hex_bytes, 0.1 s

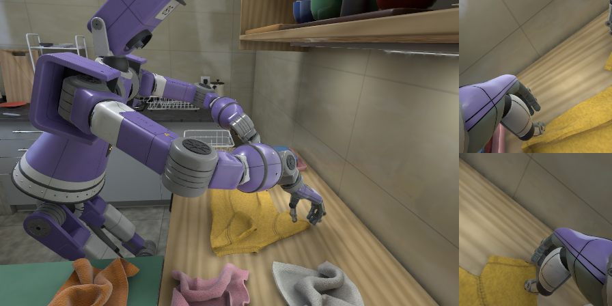R 245 492 684, 0 100 0, 98 0 19, 35, tips 15 22 124, 21 72 125, 4 72 125, -12 72 121. L 159 472 933, 0 100 0, -99 0 -14, 22, tips 16 -30 123, 21 -66 125, 4 -66 125, -12 -68 121. Base. Camera 528, 1 38 92, 100 -4 0

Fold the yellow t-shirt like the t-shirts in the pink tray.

7FF7FA82A800800800A328008008008008008008008008008008008008147FC84D8148067F1BB3800800800800800800800800800800800800800800800
